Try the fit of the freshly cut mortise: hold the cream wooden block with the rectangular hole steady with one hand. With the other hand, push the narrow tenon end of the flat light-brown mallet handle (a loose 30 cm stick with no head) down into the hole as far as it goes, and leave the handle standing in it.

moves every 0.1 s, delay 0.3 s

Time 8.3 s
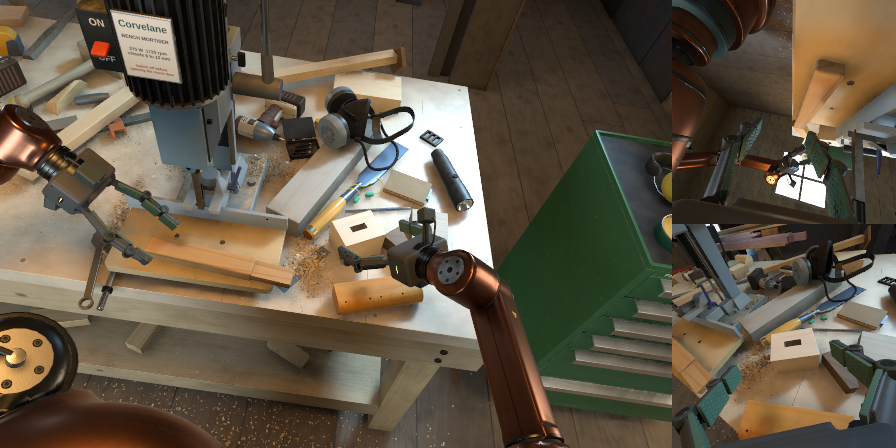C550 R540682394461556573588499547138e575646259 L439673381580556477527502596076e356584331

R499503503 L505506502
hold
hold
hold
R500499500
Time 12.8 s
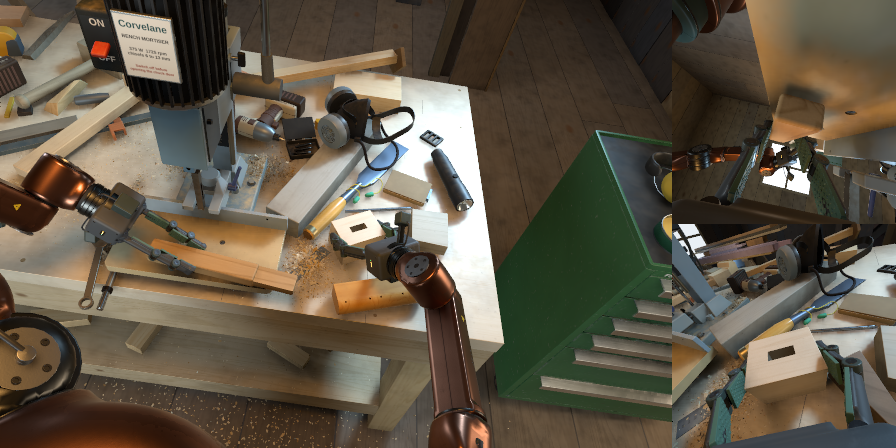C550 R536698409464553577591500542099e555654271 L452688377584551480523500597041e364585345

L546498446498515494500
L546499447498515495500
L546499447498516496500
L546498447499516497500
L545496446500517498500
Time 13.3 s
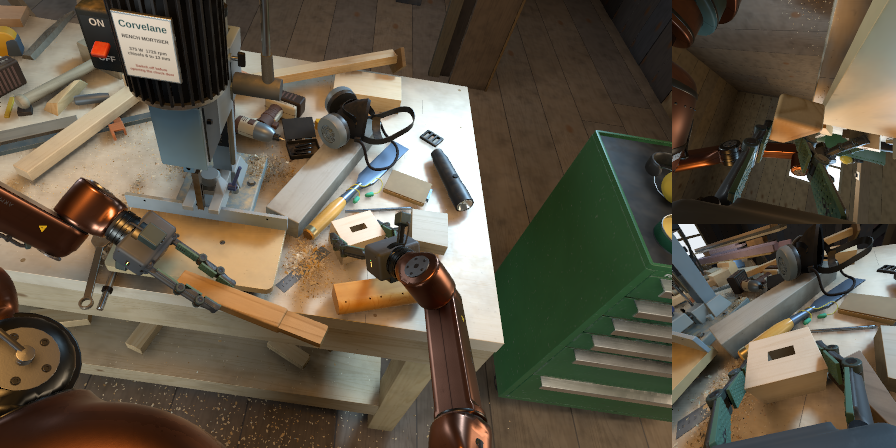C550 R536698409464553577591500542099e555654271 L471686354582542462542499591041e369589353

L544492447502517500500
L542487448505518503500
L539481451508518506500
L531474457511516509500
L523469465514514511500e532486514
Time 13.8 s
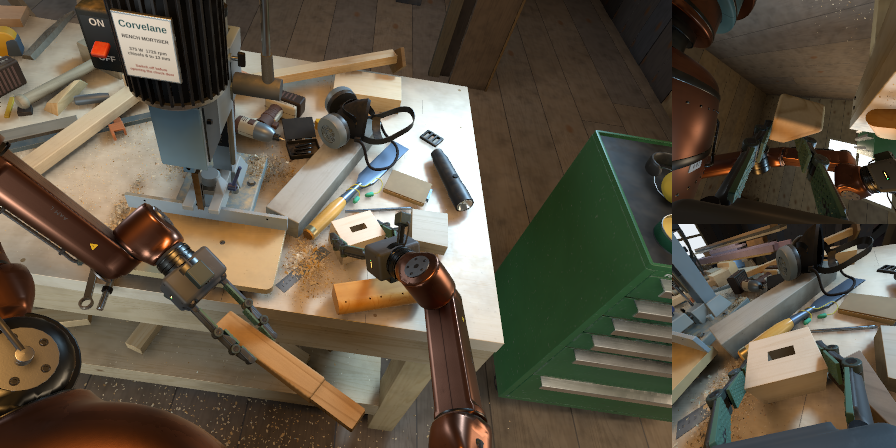C550 R536698409464553577591500542099e555654271 L491685330571541442564498577041e382597367

L514466474517511512500e529476508
L507464482519509512500e525473504
L502463490521507513500e522472501
L497459497523506515500
L494454503526505516500
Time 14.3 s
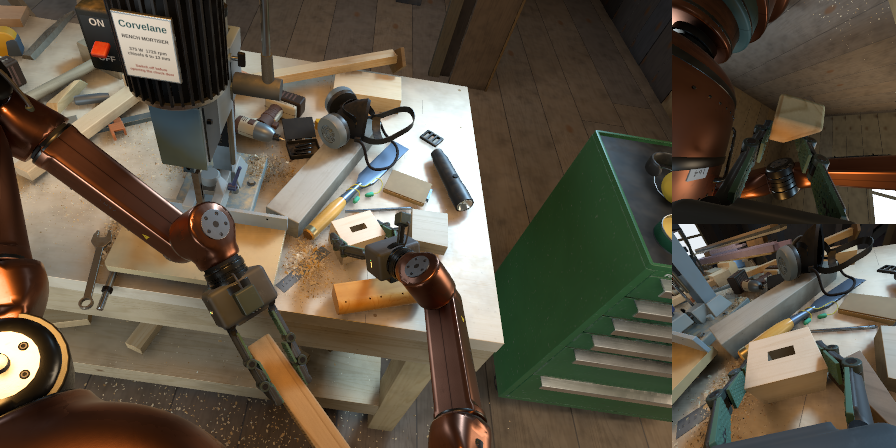C550 R536698409464553577591500542099e555654271 L503673313549563439580495560041e395591373

L492450509529503517500
L491449515530502516500
L489449521530501516500
L490449527530500516500e535451482
L491448534530499516500
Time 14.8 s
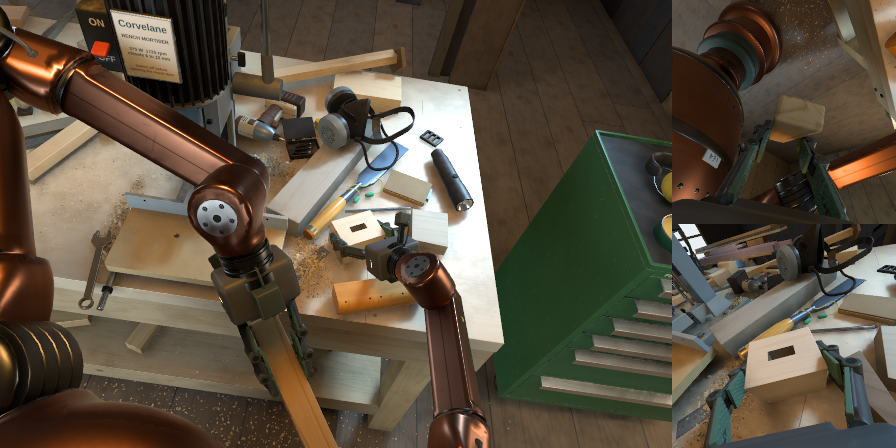C550 R536698408464553577591500542099e554654271 L501654314527591468586493551041e407574371

L494449540530499516500
L497452547528499515500
L502457553526499514500e528471482
L509463559522499512500e523476483
L515470562518499510500e522483487
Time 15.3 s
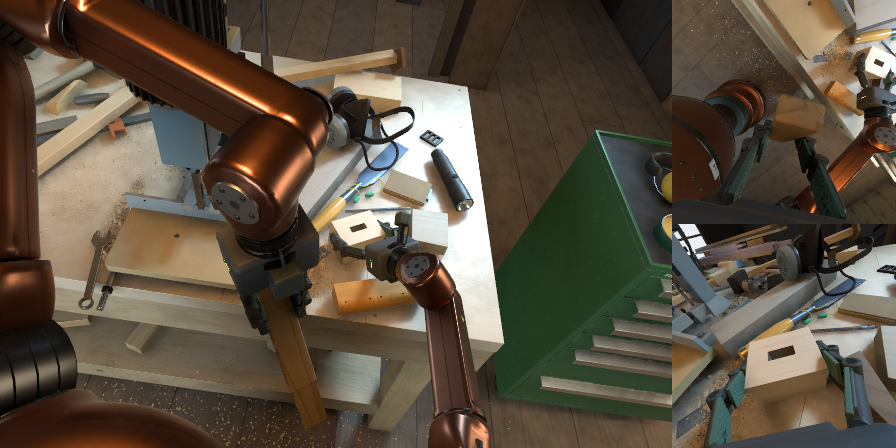C550 R536698408464553577591500542099e555654271 L497632328504599513588490547041e422555363

L521478563514500508500e521491493
L525485564511500506500e522498499
L528491564508501505500e523502502
L530496563505501504500e524505504
L532501562503501503500e525508506
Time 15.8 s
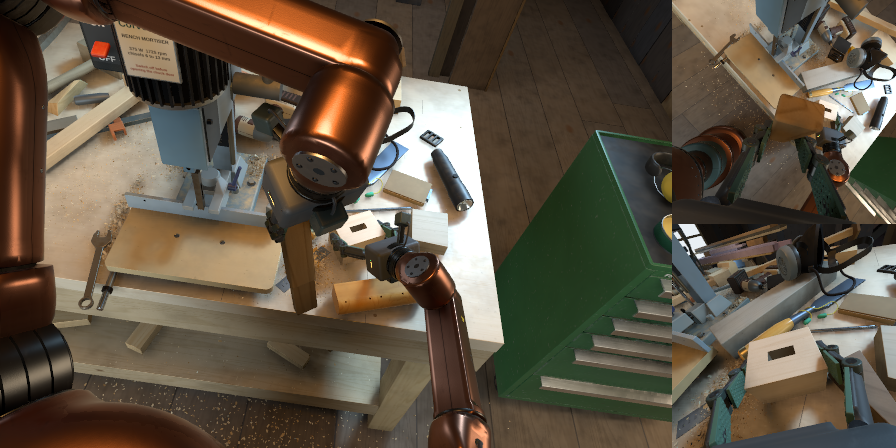C550 R536698408464553577591500542099e555654271 L503618354488590541589491545041e432548359

L533505561501501502500e527510507
L534509560e529513508
L535513559499502501500e531519511
L535518558498502500500
L533523554497502500500
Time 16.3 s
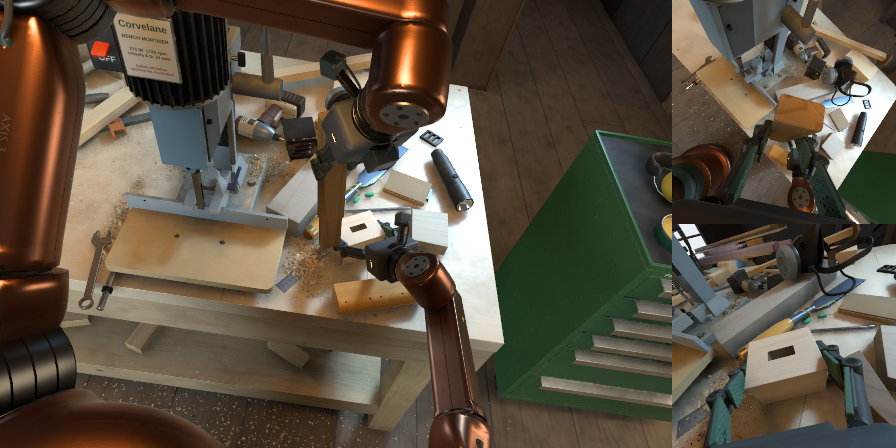C550 R536698408464553577591501542099e555654271 L518617381484587547590493544041e444552361

L528526546497502499500
L521526534
L513522521499501499500
L506516511
L502510504499500500500
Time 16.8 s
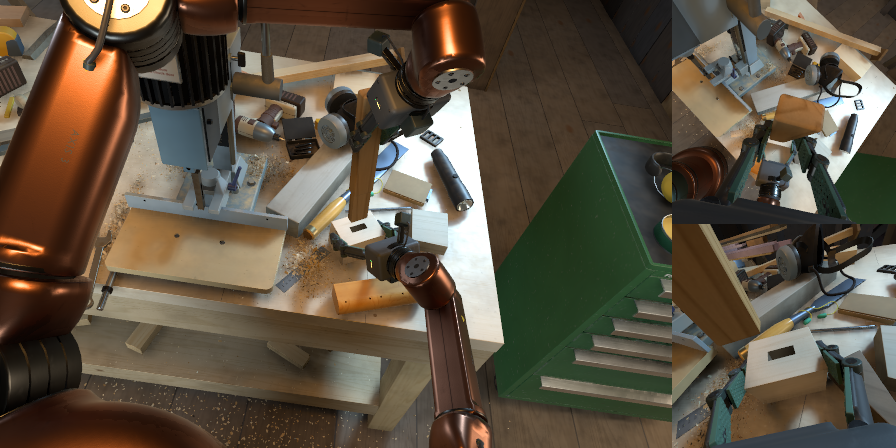C550 R536698408464553577591501542099e555654271 L532625405484589544590495542041e458562365

L501505501
hold
L500501500
hold
hold
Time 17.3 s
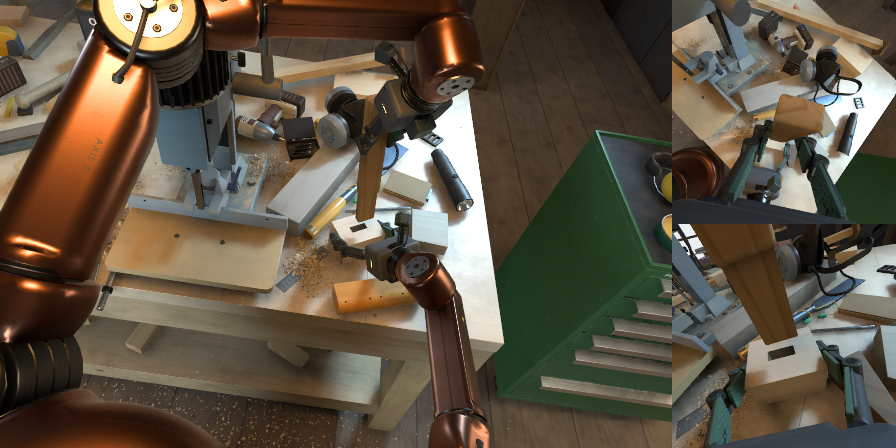C550 R536698408464553577591500542099e555654271 L535631409485589543591495542041e460565366

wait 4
L499500499
hold
hold
hold
L500503499
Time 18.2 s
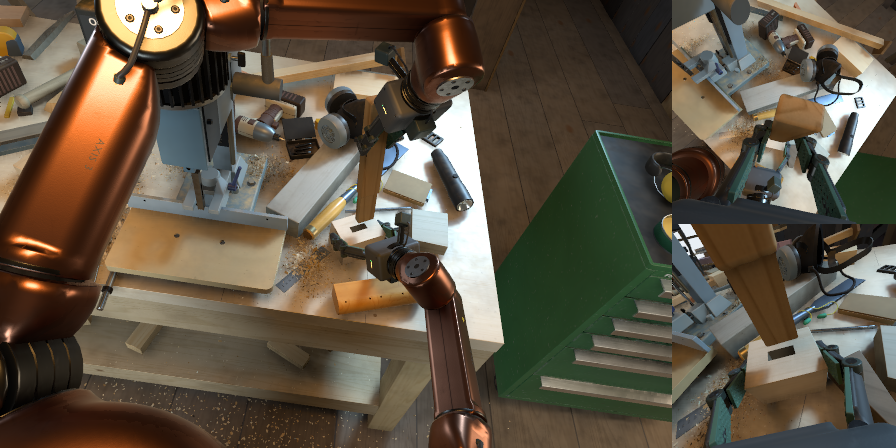C550 R536698408464553577591500542099e555654271 L535632409485589543591495542041e459565367

L500507498
L499511497
L499512497
L498511498
L498509499
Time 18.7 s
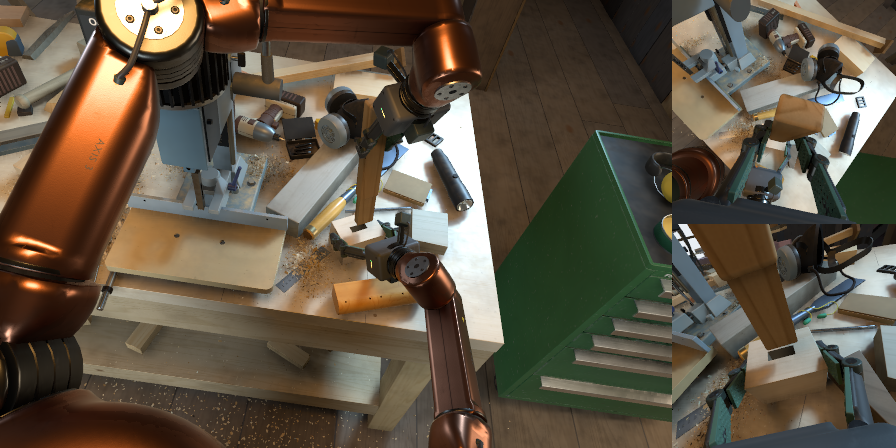C550 R536698408464553577591500542099e555654271 L535634409485589543591495542041e459565367

L497506500
L496504501
L493502502
L492501503
L492501503
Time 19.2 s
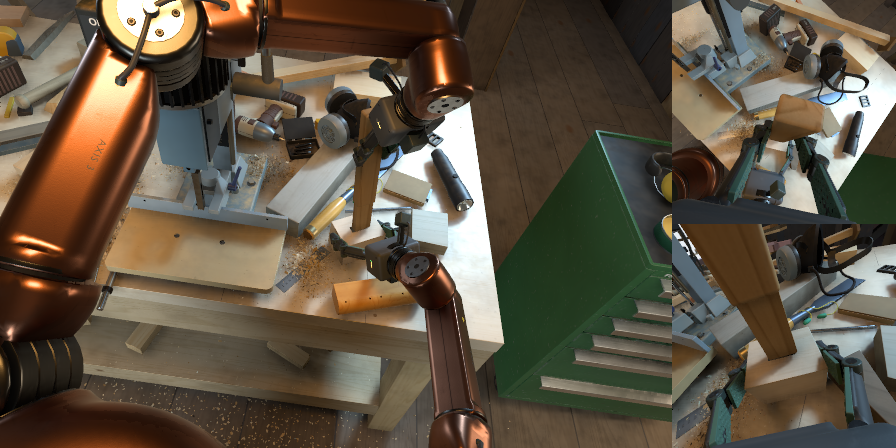C550 R536698408464553577591500542099e555654271 L534638409485589543591495542041e459567368

L493501502500500501500
L495503502
L497505501
hold
R500500501 L498505501
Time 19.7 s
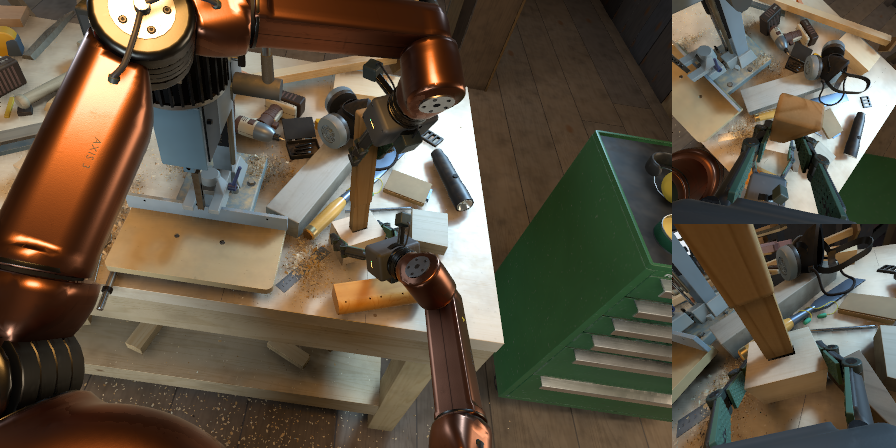C550 R536698408464553577591500542099e554654271 L532639409486589543591495542041e456567369

R500500501
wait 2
Le502498498
Le503492494
Le505486490
L499500500e507482486
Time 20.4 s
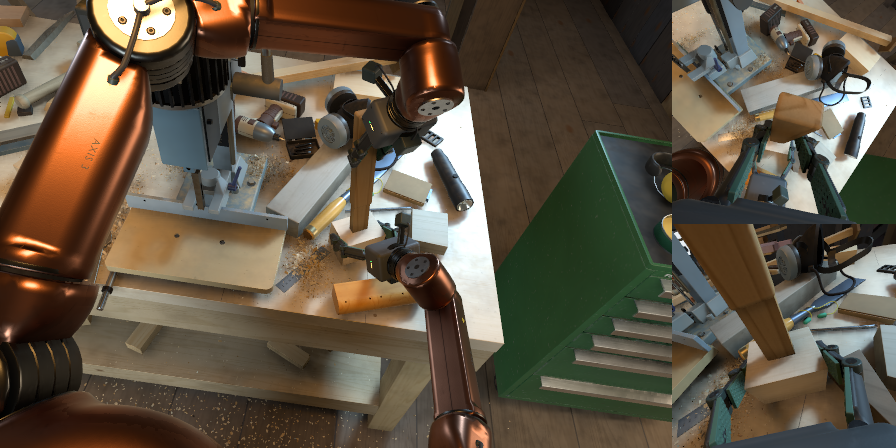C550 R536698408464553577591500542099e555654271 L532639409485589543591494542041e456567369

R500500500 Le508481485
Le509481484
Le509484486
hold
hold
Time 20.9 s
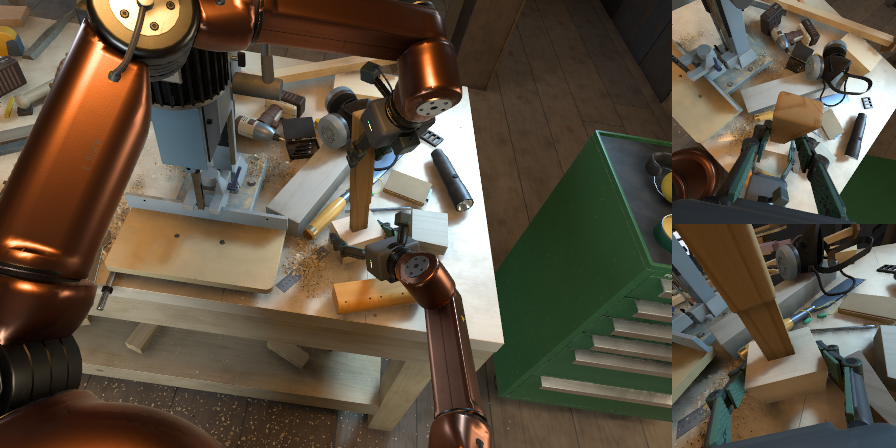C550 R536698408465553577591501542099e555654271 L531640410485589543590494542041e459560364

hold
L503500497501500503500
L507502494503500504500
L512504491504500506500e521508497
L514506489504500506500e522513500
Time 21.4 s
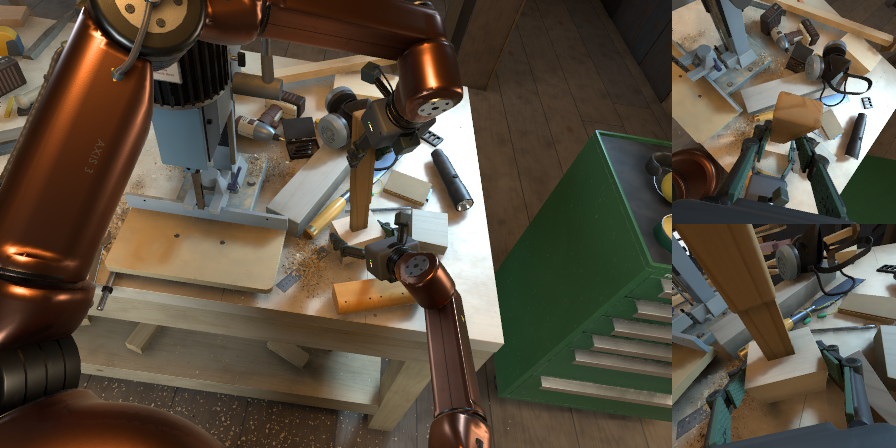C550 R536698408465553577591501541099e555654271 L532640410485589543590495542041e460557361

L512510492503500505500e517515503
L508513494e511513504
L504515497e504513507
L501516498e500515510
L500518500e499514510
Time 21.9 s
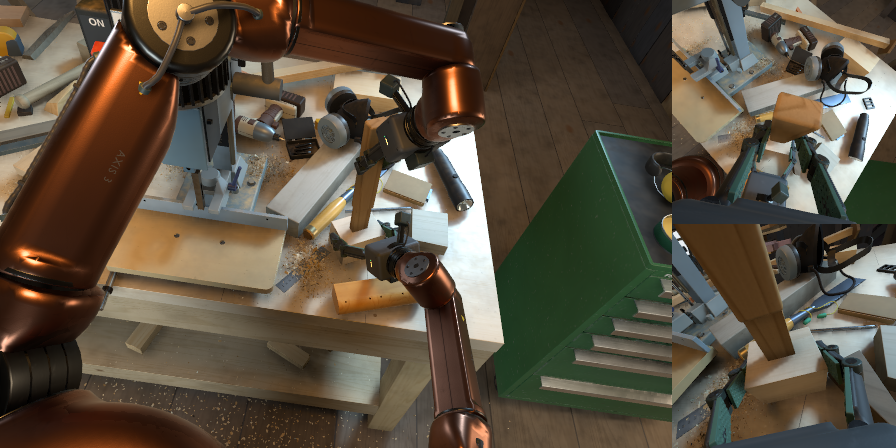C550 R536698408464553577591501542099e555654271 L536643406478585547591500542041e469562361

L500518500
L500519499
L500518499
L500517499
L500515500
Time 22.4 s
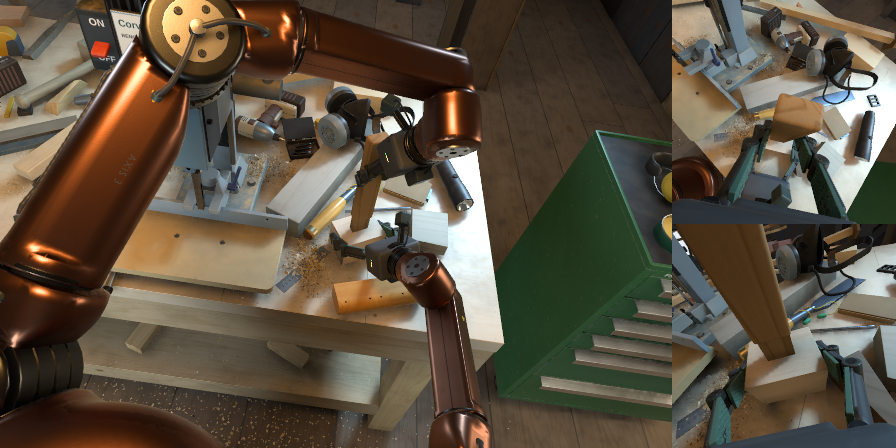C550 R536698409464553577591501542099e555654271 L537651406478585548591500542041e470568364

L500512500
L500510499
hold
L499508500
hold
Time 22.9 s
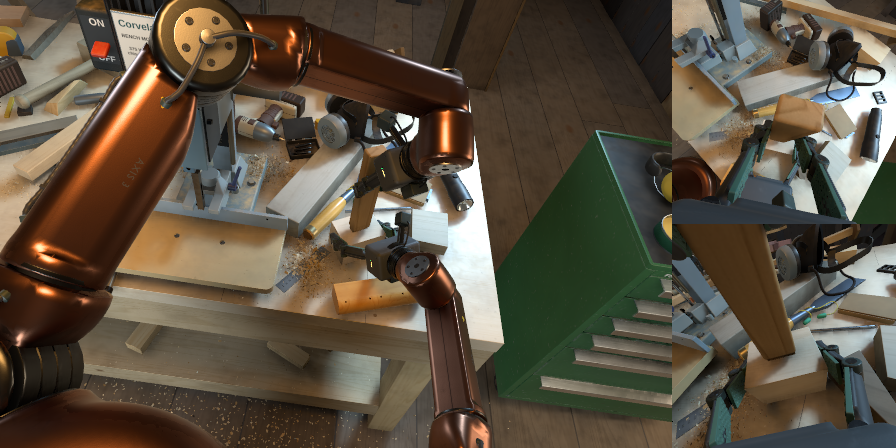C550 R536698408464553577591501542099e555654271 L537657406478585548591500542041e471570365

hold
R500500500
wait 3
R500500500500500500536 L499504500499500500540
L500500500499500500540
L500496500500500500540
L501493498500500499536
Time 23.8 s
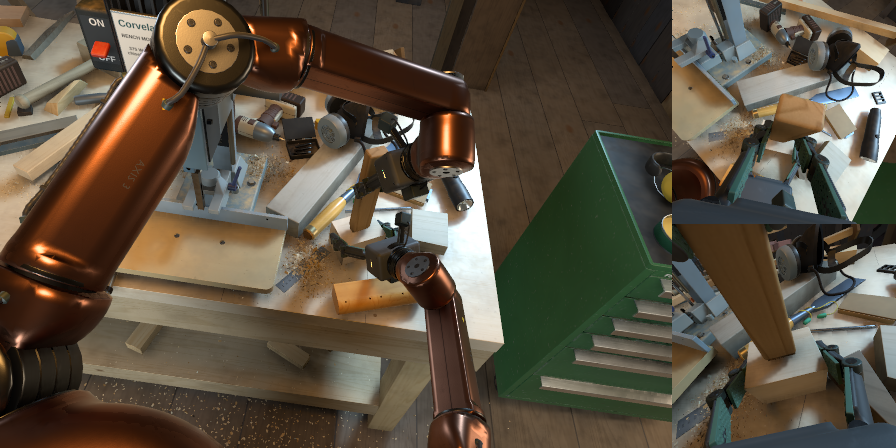C550 R536698408464553577591501542100e555654271 L537658405478585548591500542043e471570365

R501497496 L501495495
R503497493 L503495492
R507495486 L507492485
R509493479 L511486476
R513489470503500501500 L515480467
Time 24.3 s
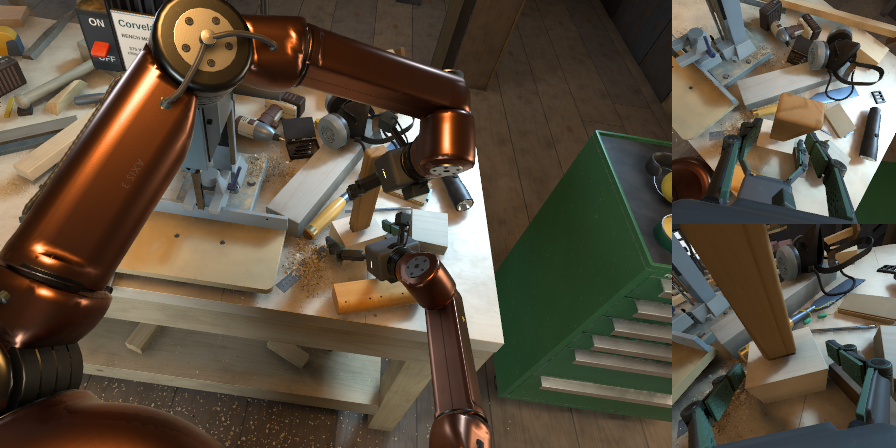C550 R536698408465553577591501542135e556654270 L538656405479585548591499542084e471569365

R514488464505500503500 L517475462
R515487462508501504500 L518474461
R513487464509501505500 L517474463
R510490472508501504500 L512480472
R506493481506500503500 L508486481
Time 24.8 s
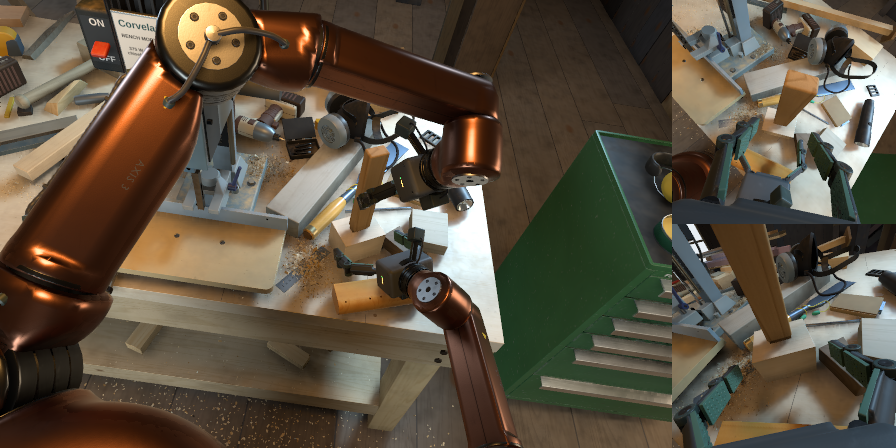C550 R542693395464549580591500541135e572658256 L544648391479585548591499542085e475565360

R502496491 L503493491
L501498497
R500499499
hold
hold
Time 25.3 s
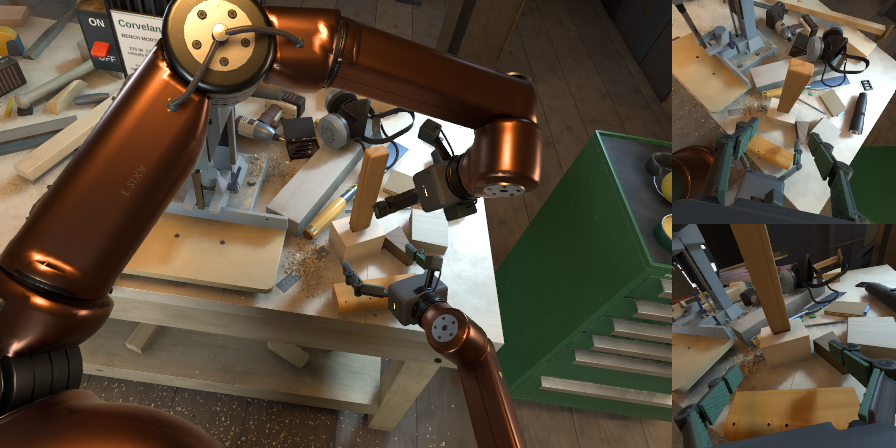C550 R545690387464540584592500540135e577663245 L548642383478585548591499542085e478562356

hold
hold
hold
hold
hold
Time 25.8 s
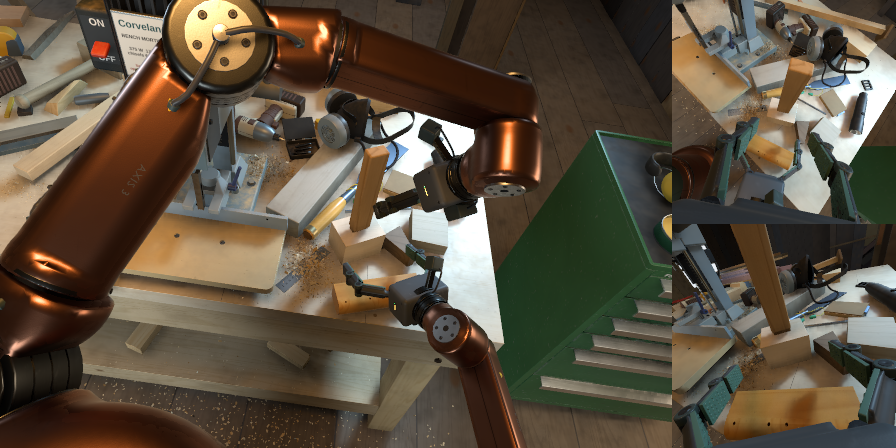C550 R545690387463540584592500540135e577663245 L548642383479585548591499542085e478562356

hold
hold
